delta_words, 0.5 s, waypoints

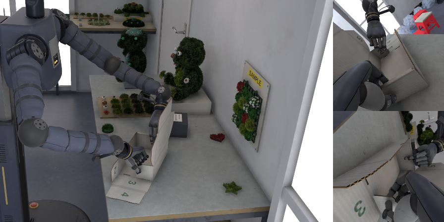R -27 1001 1452, 55 84 -4, 8 0 100, 0, tips 17 38 106, 19 54 108, 6 43 68, -10 41 62, -21 40 56. L 11 988 1673, -1 98 -21, 16 21 96, 2, tips 15 -34 124, 16 -58 125, 6 -44 68, -10 -41 63, -21 -40 57. Base. Camera 1038, 3 45 89, 100 -7 0

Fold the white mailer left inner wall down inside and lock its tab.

R right 1 down 4 tipaway 0 open 1t500502499i500498499m500500501r500500500l500500501 L left 6 down 31 away 5 tipaway 2 tipleft 1 close 2t500497499i500500500m500500502r500500500l500500500 B500500500
